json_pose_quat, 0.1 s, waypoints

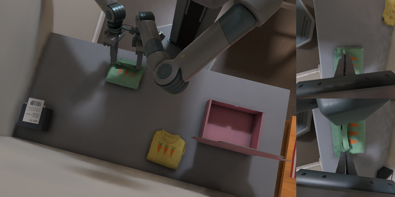R 413 -223 41, 51 14 -85, 85 6 52, 4. L 378 -97 41, 51 14 -85, 76 39 52, 3. Base. Camera 692 144 1245, -16 -9 -98, -51 86 0
{"right": {"position": [0.413, -0.223, 0.041], "rotation": [0.145, 0.647, 0.712, 0.232], "gripper": 0.004}, "left": {"position": [0.378, -0.097, 0.041], "rotation": [0.184, 0.511, 0.814, 0.204], "gripper": 0.003}, "base": [0.000, 0.000, 0.000]}

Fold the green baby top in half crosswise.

{"right": {"position": [0.413, -0.224, 0.037], "rotation": [0.146, 0.646, 0.712, 0.233], "gripper": 0.006}, "left": {"position": [0.377, -0.096, 0.037], "rotation": [0.184, 0.512, 0.814, 0.204], "gripper": 0.000}}
